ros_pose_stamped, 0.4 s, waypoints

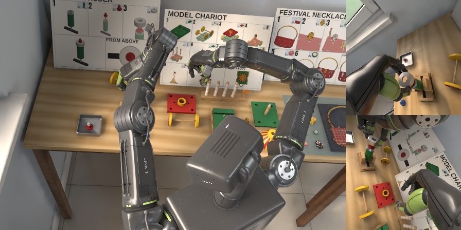R 448 -185 201, 0 1 -100, 97 26 0, 17, tips 15 25 124, 15 69 125, 6 44 74, -9 40 66, -21 39 59. L 546 19 159, -1 -1 -100, -16 -99 1, 32, tips 15 -23 124, 24 -71 125, 7 -69 124, -10 -43 56, -22 -42 51. Base. Camera -202 369 1132, 48 -35 -81, -49 -87 9
right_pose: {position: {x: 0.4481, y: -0.1849, z: 0.2005}, orientation: {x: -0.610, y: -0.793, z: -0.002, w: 0.002}}
right_gripper: {position: 0.0168}
right_thumb: {thumb_x: 0.0150, thumb_y: 0.0246, thumb_z: 0.1243}
right_index: {index_x: 0.0155, index_y: 0.0692, index_z: 0.1251}
right_middle: {middle_x: 0.0064, middle_y: 0.0436, middle_z: 0.0740}
right_ring: {ring_x: -0.0095, ring_y: 0.0403, ring_z: 0.0662}
right_little: {little_x: -0.0212, little_y: 0.0393, little_z: 0.0593}
left_pose: {position: {x: 0.5464, y: 0.0193, z: 0.1593}, orientation: {x: 0.997, y: -0.078, z: -0.006, w: 0.005}}
left_gripper: {position: 0.0319}
left_thumb: {thumb_x: 0.0149, thumb_y: -0.0233, thumb_z: 0.1242}
left_index: {index_x: 0.0237, index_y: -0.0708, index_z: 0.1253}
left_middle: {middle_x: 0.0069, middle_y: -0.0695, middle_z: 0.1242}
left_ring: {ring_x: -0.0098, ring_y: -0.0434, ring_z: 0.0555}
left_little: {little_x: -0.0217, little_y: -0.0416, little_z: 0.0510}
base: {forward: 0.0000, left: 0.0000, turn_left: 0.000}

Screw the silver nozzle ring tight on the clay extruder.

right_pose: {position: {x: 0.4477, y: -0.1854, z: 0.2006}, orientation: {x: -0.610, y: -0.793, z: -0.002, w: 0.003}}
right_gripper: {position: 0.0166}
right_thumb: {thumb_x: 0.0150, thumb_y: 0.0242, thumb_z: 0.1243}
right_index: {index_x: 0.0154, index_y: 0.0689, index_z: 0.1251}
right_middle: {middle_x: 0.0063, middle_y: 0.0432, middle_z: 0.0735}
right_ring: {ring_x: -0.0095, ring_y: 0.0405, ring_z: 0.0658}
right_little: {little_x: -0.0211, little_y: 0.0394, little_z: 0.0593}
left_pose: {position: {x: 0.5429, y: 0.0197, z: 0.1292}, orientation: {x: 0.997, y: -0.078, z: -0.005, w: 0.004}}
left_gripper: {position: 0.0169}
left_thumb: {thumb_x: 0.0168, thumb_y: -0.0423, thumb_z: 0.1192}
left_index: {index_x: 0.0220, index_y: -0.0600, index_z: 0.1226}
left_middle: {middle_x: 0.0059, middle_y: -0.0625, middle_z: 0.1222}
left_ring: {ring_x: -0.0099, ring_y: -0.0436, ring_z: 0.0551}
left_little: {little_x: -0.0213, little_y: -0.0416, little_z: 0.0510}
base: {forward: -0.0002, left: -0.0001, turn_left: 0.000}
